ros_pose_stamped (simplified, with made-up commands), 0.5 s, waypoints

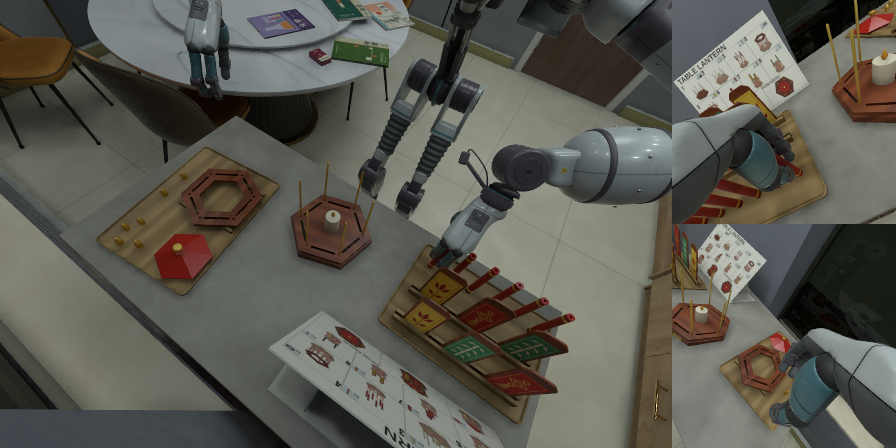R 564 -361 252, 0 0 -100, 91 42 0, 56, tips 21 20 153, 33 96 154, 9 96 154. L 526 287 76, 0 0 -100, -100 -1 0, 8, tips 21 -40 154, 34 -67 155, 9 -70 155. Base. Camera 970 216 704, -48 -24 -85, -57 81 9
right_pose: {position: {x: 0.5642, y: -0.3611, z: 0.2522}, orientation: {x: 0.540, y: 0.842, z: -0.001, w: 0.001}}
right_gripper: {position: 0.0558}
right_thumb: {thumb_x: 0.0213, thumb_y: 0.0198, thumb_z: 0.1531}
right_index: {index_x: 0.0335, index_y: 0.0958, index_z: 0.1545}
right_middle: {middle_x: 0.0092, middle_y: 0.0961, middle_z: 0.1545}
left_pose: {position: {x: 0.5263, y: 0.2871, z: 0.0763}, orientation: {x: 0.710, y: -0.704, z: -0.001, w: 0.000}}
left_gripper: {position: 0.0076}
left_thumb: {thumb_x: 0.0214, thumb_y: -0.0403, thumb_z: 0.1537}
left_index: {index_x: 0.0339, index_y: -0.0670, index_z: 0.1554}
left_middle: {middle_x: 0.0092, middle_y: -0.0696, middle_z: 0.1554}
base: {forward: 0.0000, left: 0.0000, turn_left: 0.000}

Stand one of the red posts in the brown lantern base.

right_pose: {position: {x: 0.5643, y: -0.3610, z: 0.2522}, orientation: {x: 0.540, y: 0.842, z: -0.001, w: 0.001}}
right_gripper: {position: 0.0556}
right_thumb: {thumb_x: 0.0210, thumb_y: 0.0197, thumb_z: 0.1531}
right_middle: {middle_x: 0.0092, middle_y: 0.0957, middle_z: 0.1544}
left_pose: {position: {x: 0.5262, y: 0.2873, z: 0.0891}, orientation: {x: 0.710, y: -0.704, z: -0.001, w: 0.000}}
left_gripper: {position: 0.0000}
left_thumb: {thumb_x: 0.0215, thumb_y: -0.0463, thumb_z: 0.1523}
left_index: {index_x: 0.0335, index_y: -0.0640, index_z: 0.1539}
left_middle: {middle_x: 0.0092, middle_y: -0.0673, middle_z: 0.1538}
base: {forward: 0.0001, left: 0.0001, turn_left: 0.000}
